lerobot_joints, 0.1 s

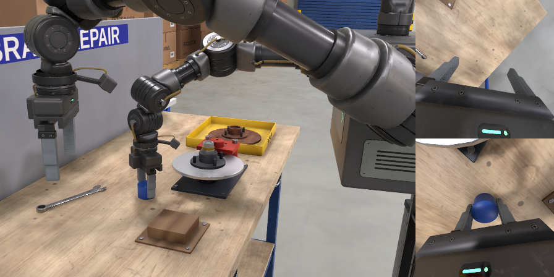R joints 92 4 -123 61 -62 17 106, 624 -120 20, 0 0 -100, -70 71 0, 49. L joints 123 23 -131 72 -74 37 149, 620 312 271, 0 0 -100, -27 96 0, 110. Torso joints 734. Base. Camera 234 946 544, 19 -93 -31, -98 -21 3
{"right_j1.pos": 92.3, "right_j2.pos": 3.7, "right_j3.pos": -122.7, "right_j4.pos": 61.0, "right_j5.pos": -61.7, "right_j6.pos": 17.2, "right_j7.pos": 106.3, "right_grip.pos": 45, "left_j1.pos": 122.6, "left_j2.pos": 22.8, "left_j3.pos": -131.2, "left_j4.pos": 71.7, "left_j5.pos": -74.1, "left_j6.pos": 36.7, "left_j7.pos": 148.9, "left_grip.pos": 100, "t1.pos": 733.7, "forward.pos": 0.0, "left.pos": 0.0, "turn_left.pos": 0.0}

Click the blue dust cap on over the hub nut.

{"right_j1.pos": 93.6, "right_j2.pos": 4.5, "right_j3.pos": -121.9, "right_j4.pos": 62.9, "right_j5.pos": -62.6, "right_j6.pos": 17.1, "right_j7.pos": 106.9, "right_grip.pos": 36, "left_j1.pos": 122.6, "left_j2.pos": 22.8, "left_j3.pos": -131.1, "left_j4.pos": 71.8, "left_j5.pos": -74.1, "left_j6.pos": 36.6, "left_j7.pos": 149.0, "left_grip.pos": 100, "t1.pos": 733.8, "forward.pos": 0.1, "left.pos": 0.0, "turn_left.pos": 0.0}
